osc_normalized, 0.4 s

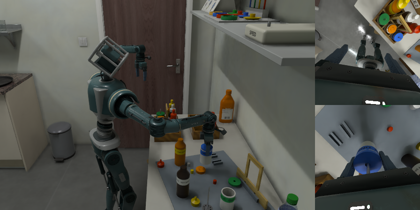R 394 -591 156, -1 -1 -100, -58 -82 1, 66. L 334 114 416, 0 0 -100, 0 -100 0, 110. Base. Camera -451 -1493 982, 45 79 -41, 87 -50 -1

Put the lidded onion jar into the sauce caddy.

[0.328, 0.495, 0.035, 0.003, 0.001, 0.301, -0.13, 0.000, 0.000, 0.000, 0.000, 0.000, 0.000, -1.00, 0.000, 0.000, 0.000]
